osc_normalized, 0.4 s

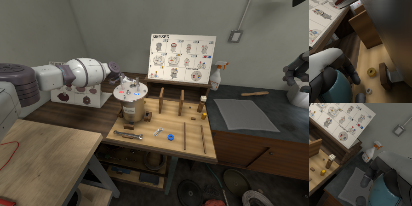R 637 -385 371, 0 1 -100, 98 19 0, 11, tips 24 36 133, 26 80 136, 9 54 93. L 894 287 56, 3 -7 -100, -35 93 -8, 11, tips 25 -36 134, 26 -80 135, 8 -55 93. Base. Head 11 40. Camera 225 16 582, 76 14 -64, 19 -98 0

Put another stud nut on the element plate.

[0.000, 0.000, 0.000, 0.000, 0.000, 0.000, 0.81, 0.000, 0.000, 0.000, 0.000, 0.000, 0.000, 0.000, 0.000, 0.000, -0.029, -0.058, -0.138, 0.093, 0.023, -0.033, 0.81, 0.000, 0.000, 0.000, 0.000, 0.000, 0.000, 0.000, 0.000, 0.000, 0.000, 0.000, 0.000, 0.000, 0.000]
